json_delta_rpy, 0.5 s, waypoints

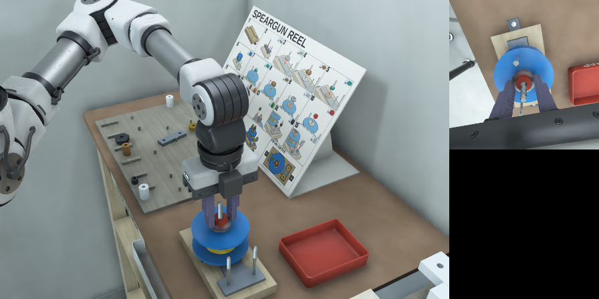R 536 -196 965, 0 1 -100, 98 -21 0, 31. Base. Camera 191 -638 1503, 51 64 -58, 78 -62 0

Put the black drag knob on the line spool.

{"arm": {"position": {"x": 1.7, "y": 25.1, "z": 56.0}, "grip": 0.40}}
